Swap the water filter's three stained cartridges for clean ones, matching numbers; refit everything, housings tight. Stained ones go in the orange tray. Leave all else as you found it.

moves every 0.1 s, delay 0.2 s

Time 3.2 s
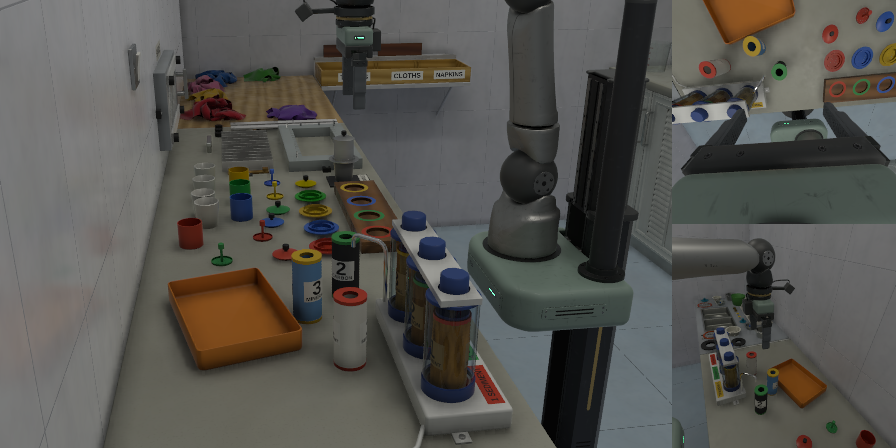C522 R506569577500600500486500599110e588522613

hold
R500498500
R500491500e500491500
R500483500e500482500
R500478500e500478500
R500474500e499479500
R500476500e499480500
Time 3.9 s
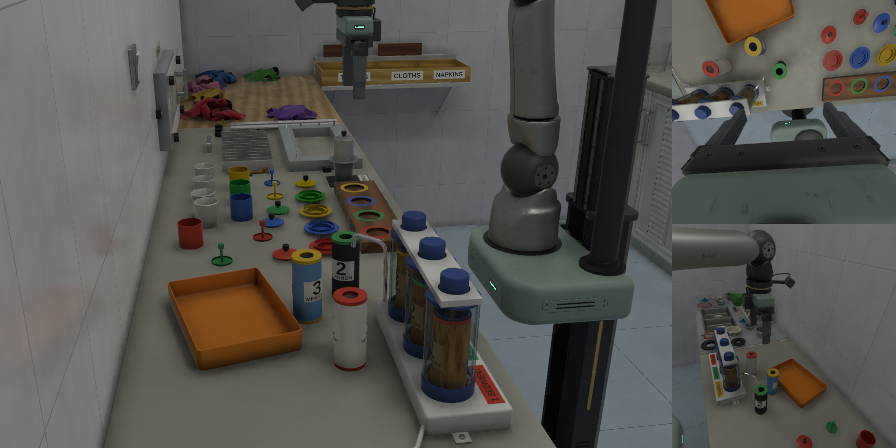C522 R506564577500600500486500599110e588518613

R500480500e500480500
R500481500e500480500
R500480500e500480500
R500481500e500480500
R500485500e501480500
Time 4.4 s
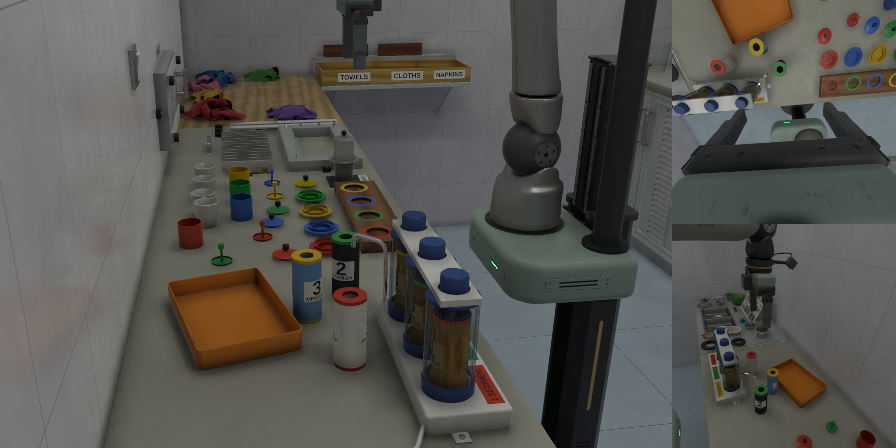C522 R506550577500600500486500599110e588505613

R500492500e501485500
hold
hold
hold
hold
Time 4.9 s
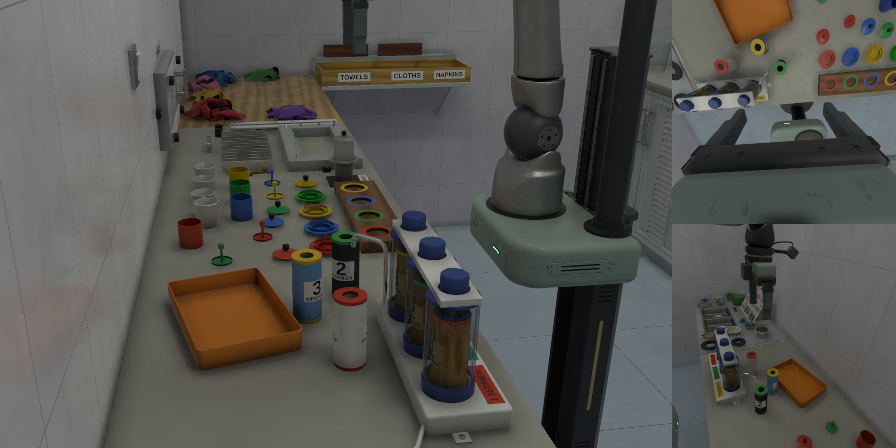C522 R506546577500600500486500599110e588499613

hold
B500505500
B500517500
B500532500
B499545500
B499553499
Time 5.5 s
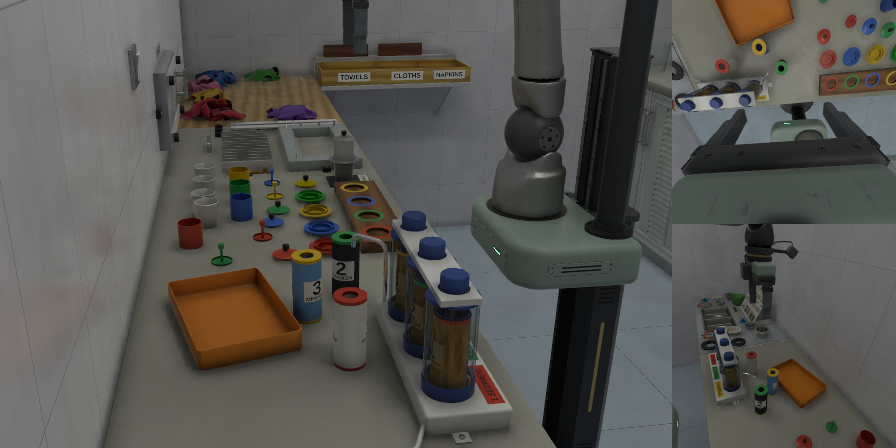C522 R506546573500600500486500599110e589499606

B500557499
B499556499
B499551500
B500542500
B500530500
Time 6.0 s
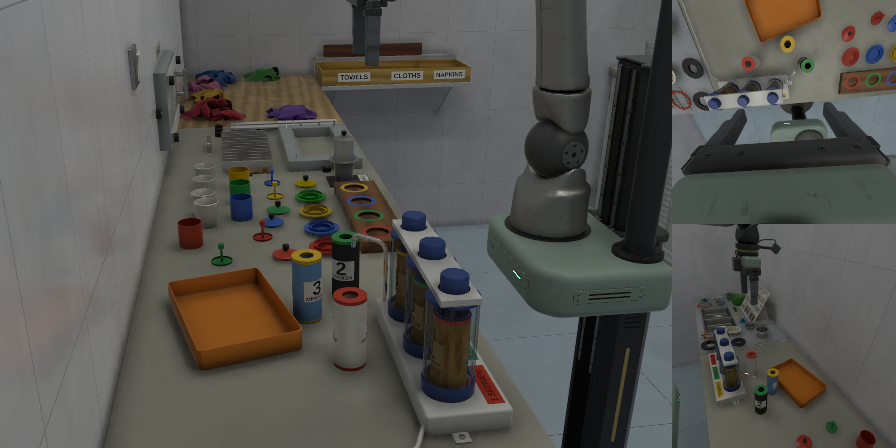C522 R510546546500600500486500599110e593499582

B500515500
hold
hold
hold
hold
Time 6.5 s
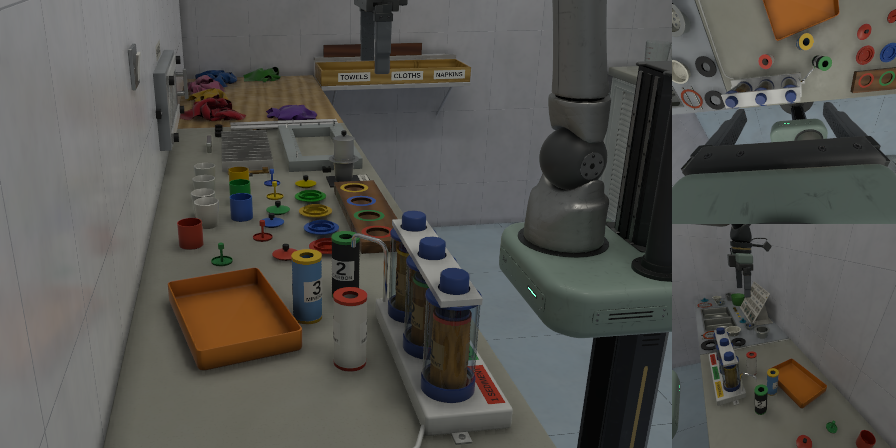C522 R512546532500600500486500599110e595499568

hold
R501501500500499500468
R504509496500492500500
R508519492500484500500
R513533486500473500500
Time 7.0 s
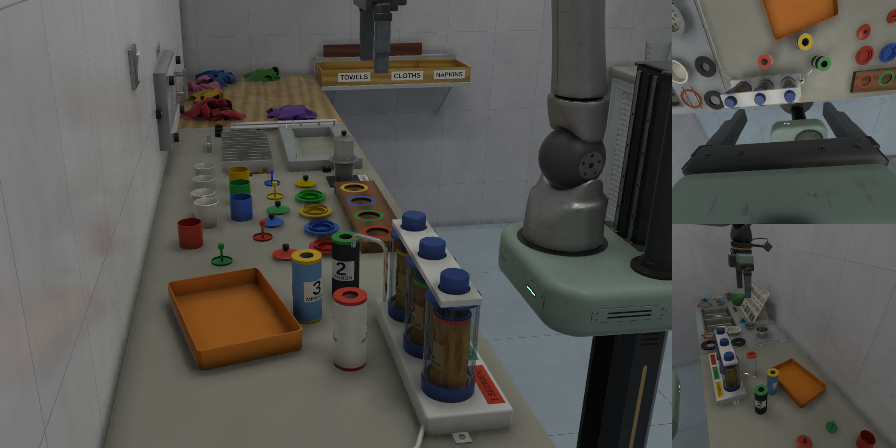C522 R512546532500600500484500599082e595499568

R517544482500463500500
R520551479500458500500
R521552479500456500500
R522552478500456500500
R521552478500456500500
